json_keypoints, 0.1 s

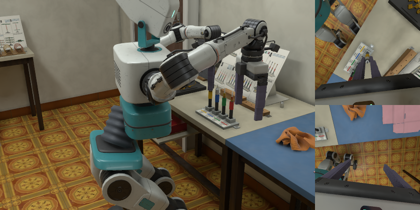R 306 -404 243, 0 0 -100, 0 -100 0, 128. L 387 109 132, 0 0 -100, 53 85 0, 18. Base. Camera -241 -1393 718, 22 90 -39, 97 -24 -2
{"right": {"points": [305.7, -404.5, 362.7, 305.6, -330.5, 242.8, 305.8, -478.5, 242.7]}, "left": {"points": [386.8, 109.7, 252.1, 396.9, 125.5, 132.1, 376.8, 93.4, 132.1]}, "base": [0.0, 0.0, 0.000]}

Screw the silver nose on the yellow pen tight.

{"right": {"points": [305.8, -404.5, 362.4, 305.7, -330.5, 242.4, 305.9, -478.5, 242.4]}, "left": {"points": [386.6, 109.3, 252.1, 404.0, 125.4, 132.1, 369.1, 92.7, 132.2]}}
